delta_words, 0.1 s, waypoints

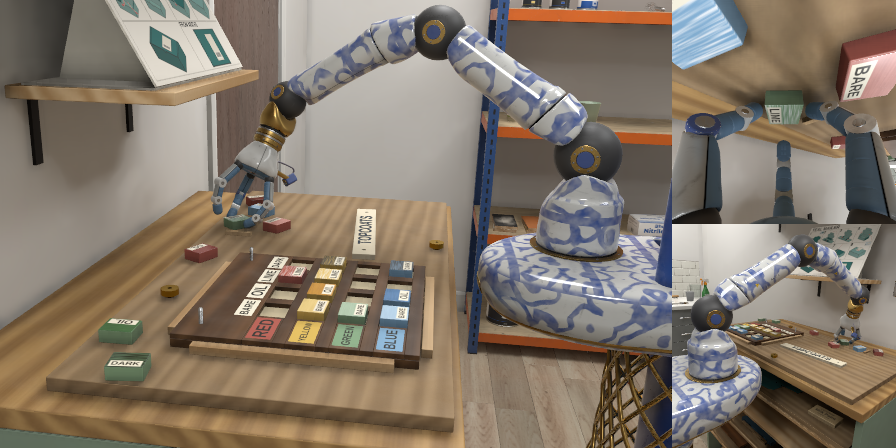R -190 372 1314, -40 86 -33, 21 -27 -94, 54, tips 0 -35 147, 31 18 147, -30 17 147. Base. Camera 418, 1 28 96, 100 -3 0

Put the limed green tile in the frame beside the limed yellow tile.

R right 0 tipaway 0 close 7t500504500i496498500m504498500 B500500500
